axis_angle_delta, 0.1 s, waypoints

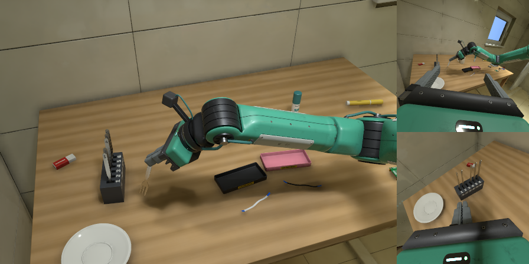R 667 -387 150, 75 1 -66, 2 -100 0, 2. L 567 24 297, 4 -100 -7, -100 -4 2, 110. Camera 389 160 714, 23 -74 -63, -96 -28 -2

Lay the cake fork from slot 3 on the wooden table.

right position: -0.3 0.0 -1.0; rotation: 0.00 -0.05 1.00 0.4; gripper: 0.4
left position: 0.0 0.0 0.0; rotation: -0.67 -0.75 -0.02 0.1
